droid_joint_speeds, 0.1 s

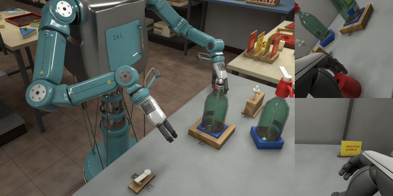R joints 32 39 -37 115 17 -76 89, 531 -204 160, 27 41 -87, 83 -55 0, 39, tips 15 20 124, 24 74 125, 7 74 125. L joints 8 49 -16 99 58 -52 -17, 442 333 30, 0 0 -100, -86 51 0, 60, tips 15 -9 124, 24 -85 126, 6 -85 126. Torso joints 362. Base. Camera 873 -697 690, -55 62 -56, 75 66 -1

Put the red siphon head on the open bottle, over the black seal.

[0.00, 0.00, 0.00, 0.00, 0.00, 0.00, 0.00, 0.59, 0.000, 0.000, 0.000, 0.000, 0.000, 0.000, 0.000, 0.000, 0.000, 0.00, 0.00, 0.00, 0.00, 0.00, 0.00, 0.00, 0.43, 0.000, -0.047, -0.001, 0.000, 0.037, 0.000, -0.008, 0.048, 0.000, 0.000, 0.000, 0.000, 0.00]
